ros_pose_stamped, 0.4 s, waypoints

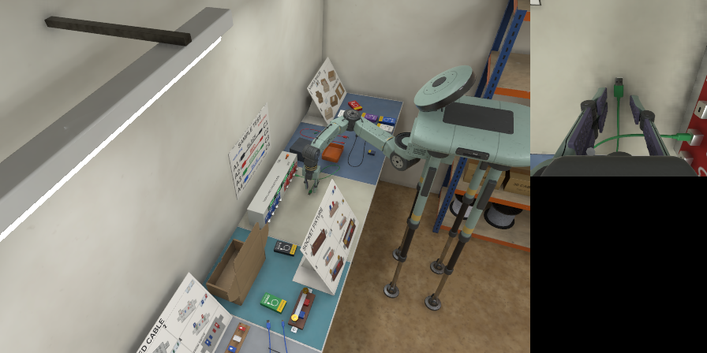R 653 182 31, -1 0 -100, 100 2 -1, 37. Base. Camera 197 1523 1517, 34 -63 -70, -91 -41 -8
pose: {position: {x: 0.6533, y: 0.1821, z: 0.0307}, orientation: {x: -0.701, y: -0.713, z: 0.003, w: 0.001}}
gripper: {position: 0.0370}
base: {forward: 0.0000, left: 0.0000, turn_left: 0.000}

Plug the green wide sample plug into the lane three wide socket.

pose: {position: {x: 0.6533, y: 0.1821, z: 0.0187}, orientation: {x: -0.701, y: -0.714, z: 0.003, w: 0.001}}
base: {forward: -0.0001, left: 0.0003, turn_left: 0.000}
